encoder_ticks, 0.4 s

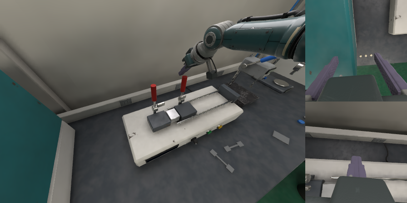R joints 39 29 -33 47 36 -43 6, 512 -333 1151, 56 -7 -83, -4 -100 6, 0. L joints 87 67 -80 111 92 -98 45, 312 274 1363, 0 0 -100, 0 -100 0, 80. Torso joints 942. Camera 172 -32 1426, 61 -27 -75, -40 -92 0
2495,2377,1672,2578,2458,1558,2111,0,3042,2808,1139,3314,3093,938,2555,80,942

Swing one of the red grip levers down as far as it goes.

2396,2446,1687,2755,2452,1495,2180,0,3041,2809,1139,3315,3093,938,2555,80,942
